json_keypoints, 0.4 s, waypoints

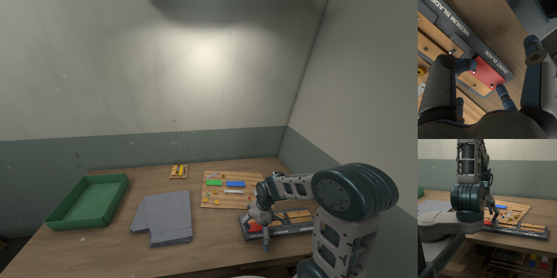R 360 -122 57, -1 0 -100, 0 100 0, 62, tips 0 -41 157, 97 0 156, 0 40 157, -98 0 156. Base. Camera 30 153 772, 85 -10 -52, -12 -99 0
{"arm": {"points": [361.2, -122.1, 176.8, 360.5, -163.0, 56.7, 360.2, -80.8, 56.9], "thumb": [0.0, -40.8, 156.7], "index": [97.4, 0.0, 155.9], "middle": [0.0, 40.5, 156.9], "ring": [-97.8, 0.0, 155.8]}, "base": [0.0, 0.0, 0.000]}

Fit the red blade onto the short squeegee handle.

{"arm": {"points": [360.9, -122.6, 169.4, 360.3, -156.1, 49.3, 360.1, -88.6, 49.5], "thumb": [0.0, -27.0, 152.7], "index": [97.3, 0.0, 156.0], "middle": [0.0, 19.3, 149.8], "ring": [-97.4, 0.0, 156.0]}}
